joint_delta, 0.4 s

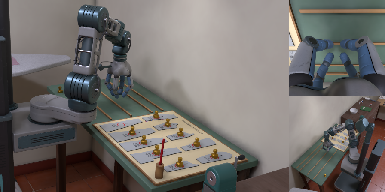R joints 55 -92 8 115 1 57 -8, 422 64 72, 1 0 -100, 72 70 0, 30, tips 0 -24 157, 24 0 158, 0 24 158, -24 0 158. Torso joints 501. Base. Camera -473 -1566 770, 50 79 -35, 86 -51 7

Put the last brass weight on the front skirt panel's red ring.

R406429502498493501670499t500500500i500500500m500500500r500500500 B500500500
